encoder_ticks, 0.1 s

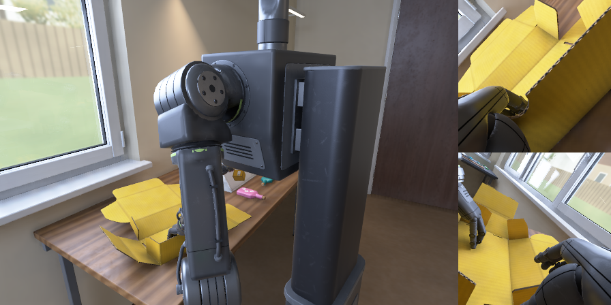R joints 68 60 -116 107 7 6 63, 408 -143 108, 2 35 -94, 54 78 30, 77, tips 23 -1 106, 19 89 104, 3 89 105, -11 87 102, -23 84 88. L joints -19 12 -35 112 -20 -54 30, 324 50 13, 4 0 -100, -97 22 -4, 76, tips 13 3 104, 18 -86 105, 3 -86 105, -10 -86 102, -23 -85 87. Torso joints 811. Base. Camera -269 504 552, 63 -72 -29, -75 -66 -1
2819,2731,728,3264,2125,2112,2761,77,23,-1,106,19,89,104,3,89,105,-11,87,102,-23,84,88,1827,2190,1651,3325,1818,1434,2393,76,13,3,104,18,-86,105,3,-86,105,-10,-86,102,-23,-85,87,811,0,0,2048

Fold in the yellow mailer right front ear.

2821,2731,726,3264,2126,2112,2762,51,61,63,80,28,121,81,4,124,90,-17,116,87,-33,96,79,1832,2188,1652,3313,1835,1416,2388,61,13,3,104,18,-86,105,3,-63,105,-11,-87,102,-24,-85,88,811,0,0,2048
